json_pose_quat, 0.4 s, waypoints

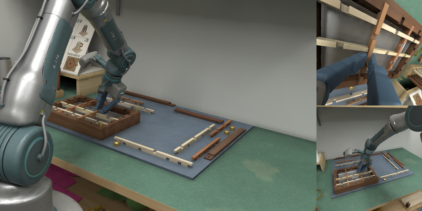R 565 245 59, 3 42 -91, -2 91 42, 8. Base. Camera -363 -600 506, 80 51 -32, 55 -83 6
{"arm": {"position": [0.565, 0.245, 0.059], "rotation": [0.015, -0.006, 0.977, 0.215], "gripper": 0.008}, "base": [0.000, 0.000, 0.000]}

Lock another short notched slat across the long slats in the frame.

{"arm": {"position": [0.566, 0.245, 0.053], "rotation": [0.004, -0.004, 0.977, 0.213], "gripper": 0.000}}
